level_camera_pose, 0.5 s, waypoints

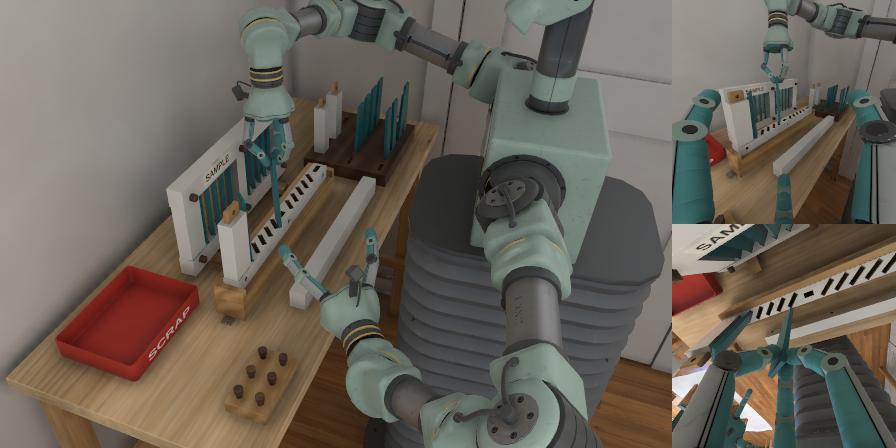R -110 623 1006, 4 99 -14, 96 0 29, 3, tips 0 -13 145, 6 5 143, -6 5 143. L -1 651 736, -31 -6 95, 83 -50 24, 142, tips 0 82 147, 71 -41 147, -71 -41 147. Base. Camera 847, 1 61 79, 100 -2 0
R472656502504599486596500529003t500500500i500500500m500500500 L500663434469494595583450524142t500500500i500500500m500500500 B500500500

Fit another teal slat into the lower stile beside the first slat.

R461657486505599487591500541000t500514493i488491491m511492492
